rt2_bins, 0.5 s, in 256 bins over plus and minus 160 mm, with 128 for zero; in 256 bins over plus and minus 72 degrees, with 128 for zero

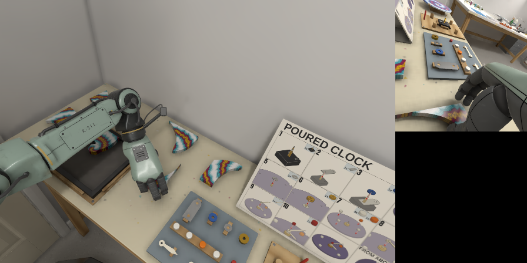R 434 -223 27, 8 -13 -99, -75 -66 2, 47, tips 19 23 149, 31 89 150, 8 89 150, -13 48 79. Base. Camera 101 -402 666, 67 16 -73, 35 -93 12

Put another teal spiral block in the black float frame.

0 128 128 124 128 128 128 215 128 137 128 128 118 128 128 120 128 128 128 128 128 128 128
